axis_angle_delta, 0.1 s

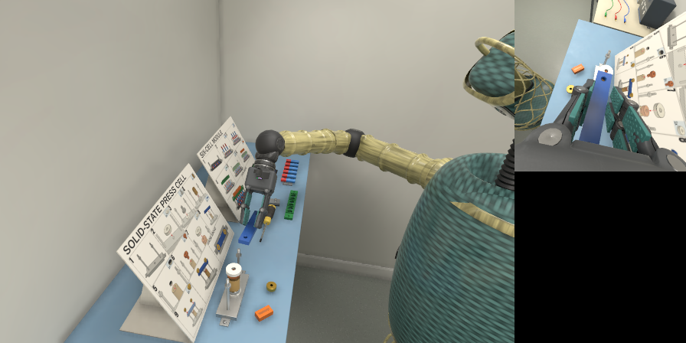R 557 186 184, -25 62 -74, 92 39 1, 29. Base. Camera 79 753 737, 56 -68 -47, -76 -65 3

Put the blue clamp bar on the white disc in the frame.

position: -2.8 4.3 -0.4; rotation: -0.02 0.01 1.00 3.2; gripper: 2.2
base: 0.0 0.0 0.0
